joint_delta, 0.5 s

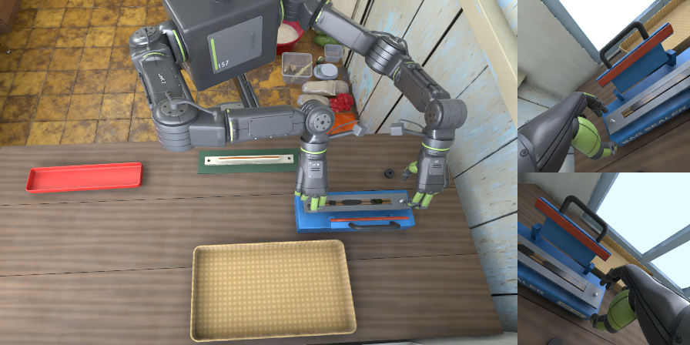R joints 106 10 -100 84 -110 91 -80, 555 -13 116, 0 0 -100, 90 -45 0, 55, tips 14 11 124, 24 82 126, 6 82 125, -10 40 66, -21 39 59. L joints 79 30 -52 62 67 -76 -4, 667 217 114, -1 0 -100, -90 45 1, 55, tips 15 -11 124, 24 -82 126, 6 -82 126, -10 -40 66, -21 -39 59. Torso joints 233. Base. Camera 723 -276 869, -35 20 -92, 48 88 1

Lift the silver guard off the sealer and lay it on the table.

R498505498496495493495501t500500500i500500500m500500500r500500500l500500500 L505489498484496506496501t500500500i500499500m500499500r500500500l500500500 B500500500
